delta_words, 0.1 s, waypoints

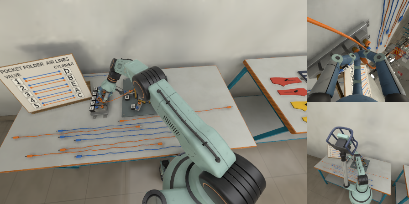R -335 674 413, -52 74 -43, -56 -67 -49, 0, tips 0 -3 142, 9 3 145, -9 3 145. Base. Head -5 60. Camera 1551, 0 87 50, 100 0 0

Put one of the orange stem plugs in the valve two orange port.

R right 0 open 11t500487504i506506502m494506502 B500500500 E498499
